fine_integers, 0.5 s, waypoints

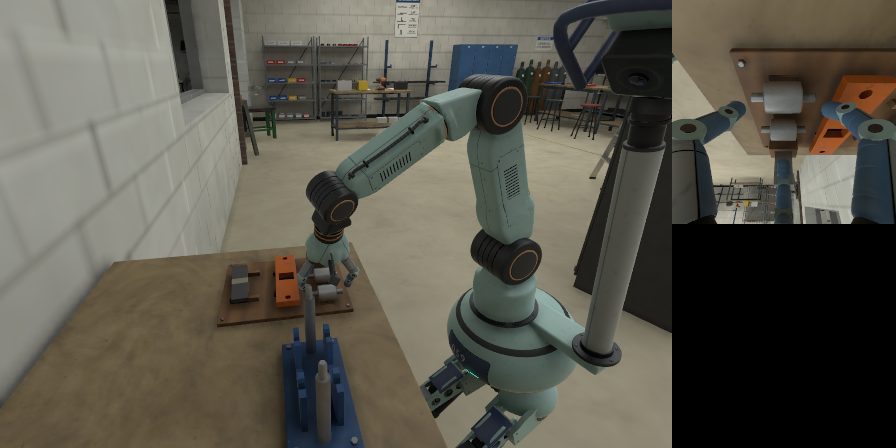R 386 -136 68, -10 -41 -91, 72 -66 21, 96, tips 0 -56 147, 48 28 147, -49 28 147. Base. Camera 656 515 516, -38 -83 -41, -91 42 0
38621,-13640,6776,25572,10667,-3685,9576,0,-5617,14655,4809,2797,14661,-4852,2765,14662,0,0,0

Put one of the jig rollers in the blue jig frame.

38572,-13598,4363,25588,10655,-3522,9555,0,-5709,14653,4783,2829,14653,-4883,2731,14653,5,10,0
